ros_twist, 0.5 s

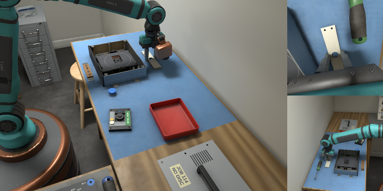R 745 -164 14, 0 0 -100, 99 -16 0, 35. Camera 195 -957 633, 40 62 -67, 85 -52 3

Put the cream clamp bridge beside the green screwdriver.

twist: {linear: {x: 0.001, y: 0.001, z: -0.002}, angular: {x: 0.00, y: 0.00, z: 0.00}}
gripper: {position: 0.059}
